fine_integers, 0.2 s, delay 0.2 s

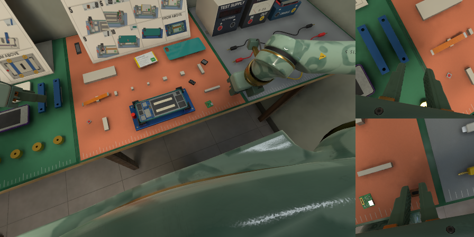R 364 -313 34, 26 -2 -96, -5 -100 1, 14. L 506 263 114, 32 -27 -91, -64 -77 0, 30. Base. Camera 150 -21 480, 38 -15 -91, -36 -93 0
36437,-31257,3432,30960,-820,4177,1419,50559,26305,11448,27551,-10042,6105,2986,0,0,0

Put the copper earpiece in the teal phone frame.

39530,-25169,7146,31156,3685,4193,1001,50587,26305,11423,27551,-10041,6098,2986,0,-8,0
